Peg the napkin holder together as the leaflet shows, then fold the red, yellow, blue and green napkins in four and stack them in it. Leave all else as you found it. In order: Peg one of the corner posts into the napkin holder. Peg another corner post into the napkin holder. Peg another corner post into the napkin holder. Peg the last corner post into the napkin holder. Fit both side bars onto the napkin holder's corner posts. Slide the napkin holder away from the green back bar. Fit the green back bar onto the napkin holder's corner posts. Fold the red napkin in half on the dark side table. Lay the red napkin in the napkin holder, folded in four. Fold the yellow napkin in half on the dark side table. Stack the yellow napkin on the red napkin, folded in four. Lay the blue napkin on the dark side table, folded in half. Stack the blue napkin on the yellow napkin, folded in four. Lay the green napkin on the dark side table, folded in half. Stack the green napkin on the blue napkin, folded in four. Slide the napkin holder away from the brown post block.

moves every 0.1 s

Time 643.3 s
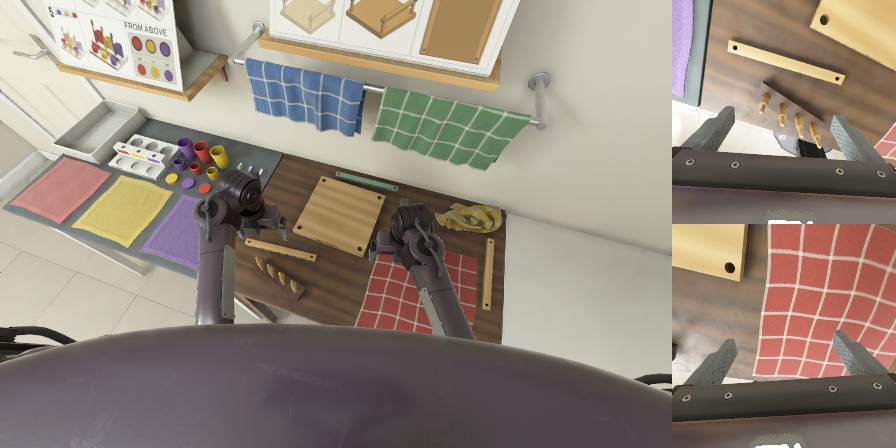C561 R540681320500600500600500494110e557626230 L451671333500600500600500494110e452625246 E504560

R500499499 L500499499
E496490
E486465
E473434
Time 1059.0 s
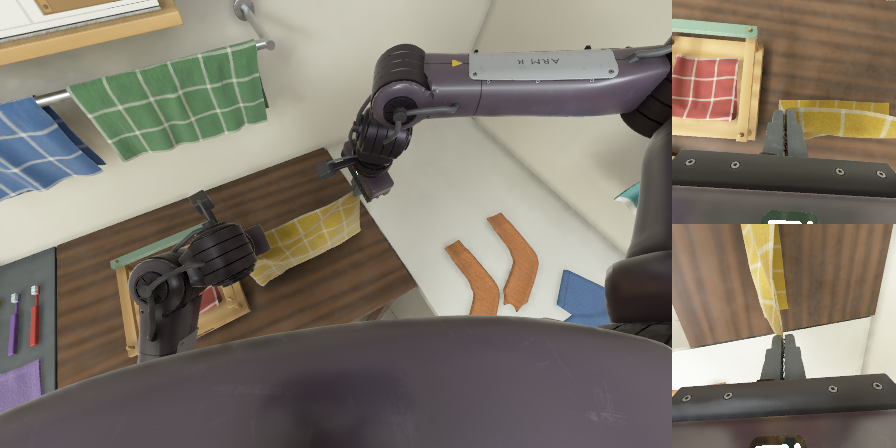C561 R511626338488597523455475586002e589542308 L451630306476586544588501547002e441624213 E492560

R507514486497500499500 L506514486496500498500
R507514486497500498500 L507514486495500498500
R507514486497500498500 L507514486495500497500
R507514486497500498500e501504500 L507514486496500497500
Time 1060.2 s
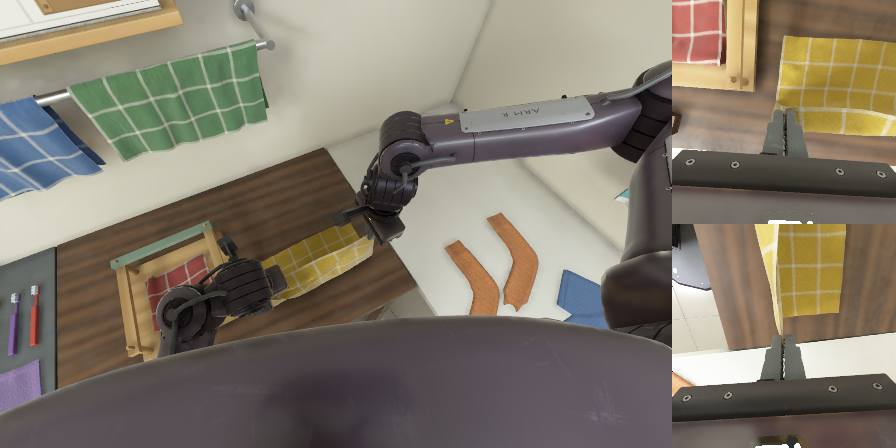C561 R521646320495600508454490588002e592551307 L460651288487596524588500547002e442620199 E492560

R503506493 L503506493498500499500
L501503496
L500501498
R500500499
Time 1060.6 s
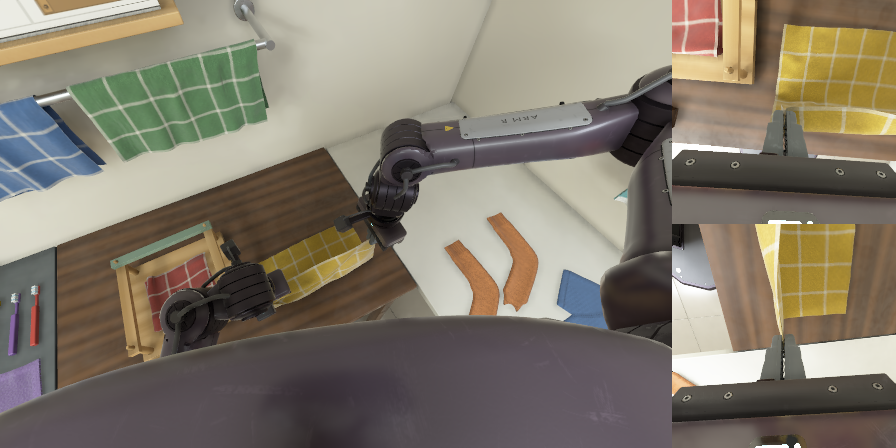C561 R522647319496600508454491588002e592552307 L461652287488597522588501547002e442620198 E492560

hold
hold
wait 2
R500501501499500500500 L499502501500498499500
R499504503499500499500 L499505503499497499500
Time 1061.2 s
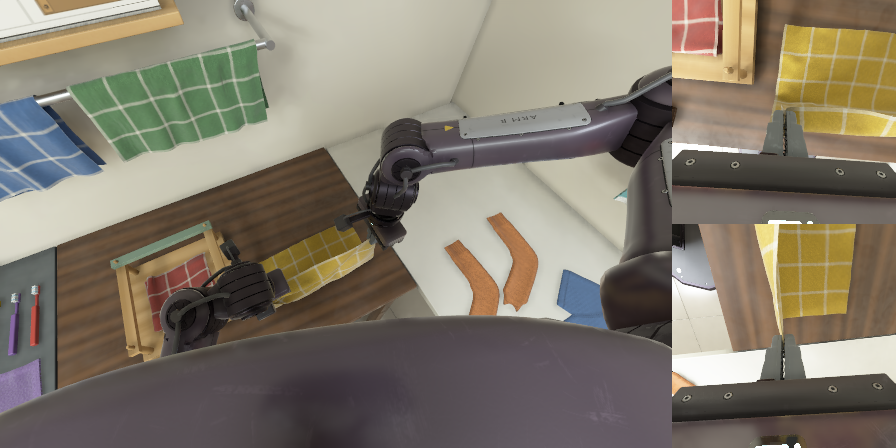C561 R522648319496600507454492588002e592552307 L461653287488597522588500548002e442620199 E492560

R499508506499500499500 L500507505498496499500
R499510508498500499500 L500509506497495498500
R499511508498500499500 L499510507497495497500
R498511508498500499500 L499510507497495498500
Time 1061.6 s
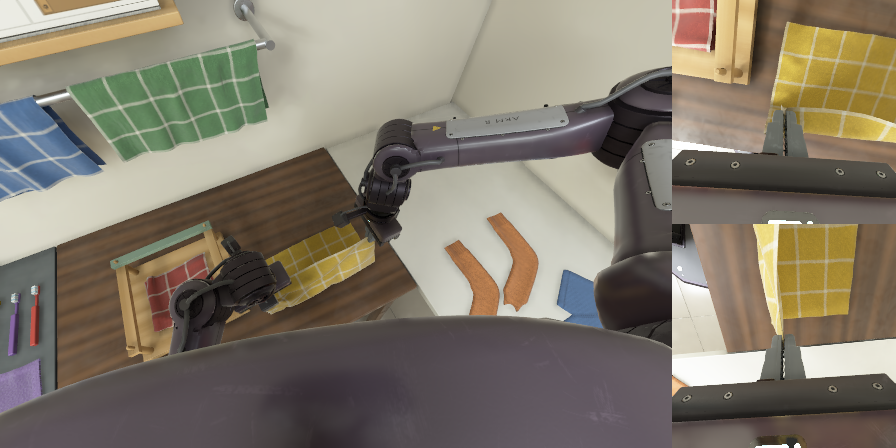C561 R521652323498600505454495588002e589554309 L461657290490598517584500554002e445621202 E492560

R498510508498500499500 L498510507497495498500
R498510508 L499509508497495498500
R499511509499500499500 L499509508497495498500
R499511509498500499500 L499510507497494498500
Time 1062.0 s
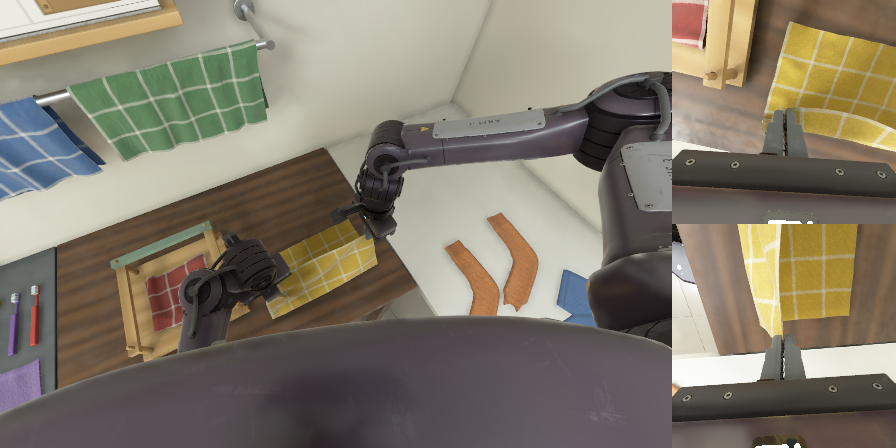C561 R521658327499600501454498589002e586556310 L461662294491599511579500561002e449623206 E492560

R498510508498500499500 L498510507497494498500
R497510508499500499500 L498509507498495498500
R496510508e489503504 L497509507499495498500
R497511508499500499500e488503504 L496509507499495498500
